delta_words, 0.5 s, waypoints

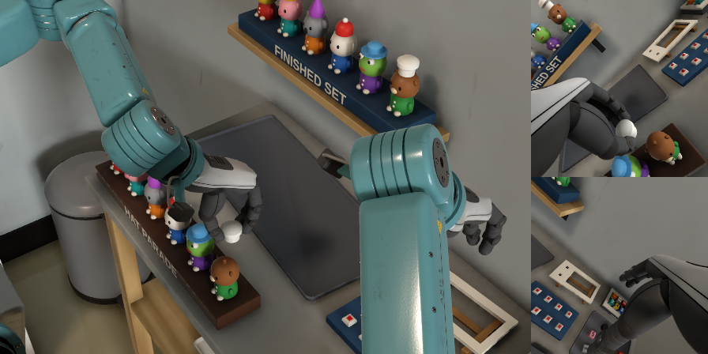R 187 582 518, 0 100 0, 82 0 57, 96, tips 15 -12 123, 21 106 124, 4 106 125. L -48 704 691, 1 100 1, -82 1 -57, 22, tips 15 -26 124, 24 -63 125, 6 -64 125. Base. Camera 832, 0 66 75, 100 0 0

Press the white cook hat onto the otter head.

R right 0 L left 10 up 6 near 31 tipaway 0 close 15t501484496i499508498m500507497
